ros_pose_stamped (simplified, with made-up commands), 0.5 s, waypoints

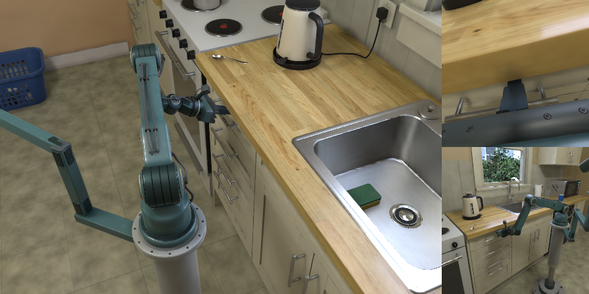R 572 82 830, 65 -65 -40, -71 -71 0, 0. Camera -512 -380 1731, 67 31 -67, 40 -92 -3
pose: {position: {x: 0.5719, y: 0.0825, z: 0.8301}, orientation: {x: 0.774, y: -0.321, z: 0.505, w: 0.208}}
gripper: {position: 0.0000}

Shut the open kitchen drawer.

pose: {position: {x: 0.5592, y: 0.0953, z: 0.8349}, orientation: {x: 0.774, y: -0.321, z: 0.505, w: 0.207}}
gripper: {position: 0.0400}
